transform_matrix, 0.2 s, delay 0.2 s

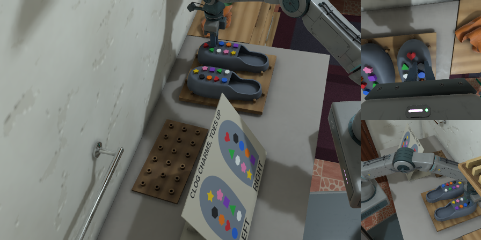R 541 -480 100, 0 0 -100, -28 -96 0, 18. Base. Camera 564 864 1272, 7 -63 -77, -100 -1 -8
matrix: 0.959 -0.284 0.003 0.541 -0.284 -0.959 0.003 -0.480 0.003 -0.003 -1.000 0.100; gripper: 0.018
base: 0.000 0.000 0.000

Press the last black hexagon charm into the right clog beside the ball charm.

matrix: 0.959 -0.284 0.002 0.541 -0.284 -0.959 0.003 -0.479 0.001 -0.004 -1.000 0.103; gripper: 0.009
